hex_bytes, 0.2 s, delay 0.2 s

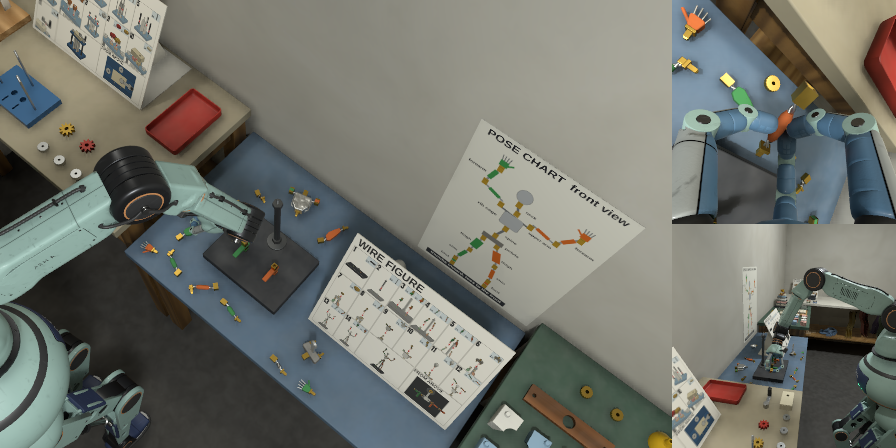R -206 1426 730, -49 73 48, 48 -23 85, 8, tips 0 -15 131, 7 7 131, -7 7 131. Base. Camera 2192, 8 89 44, 100 -9 0

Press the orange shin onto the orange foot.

72B7C168650595CABBFFF800800800800800800800800800800800800
